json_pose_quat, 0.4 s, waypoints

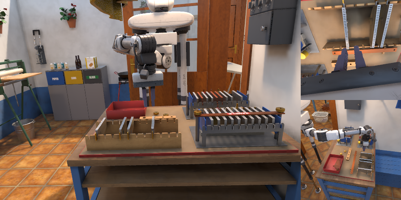R 838 -57 157, -4 0 -100, 18 -98 -1, 18. Base. Camera 1578 -3 391, -96 -6 -29, -5 100 -5
{"arm": {"position": [0.838, -0.057, 0.157], "rotation": [0.003, -0.996, -0.088, 0.022], "gripper": 0.018}, "base": [0.000, 0.000, 0.000]}

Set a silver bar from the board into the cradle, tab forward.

{"arm": {"position": [0.864, -0.043, 0.151], "rotation": [0.001, -1.000, -0.010, 0.000]}}
